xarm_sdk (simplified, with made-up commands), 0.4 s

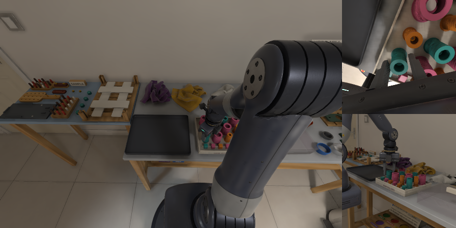R 384 -25 863, 0 0 -100, 66 -75 0, 40. Base. Head 0 50. Camera 17 153 1472, 64 0 -77, 0 -100 0
arm.set_servo_cartesian([383.6, -25.4, 862.6, 179.8, -0.2, 41.6])
arm.set_gripper_position(308)
base.move(0.0, 0.0, 0.0)
head.move(0.0, 50.2)

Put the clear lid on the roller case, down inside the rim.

arm.set_servo_cartesian([384.4, -34.4, 897.4, 179.9, -0.2, 42.6])
base.move(0.0, -0.2, 0.0)
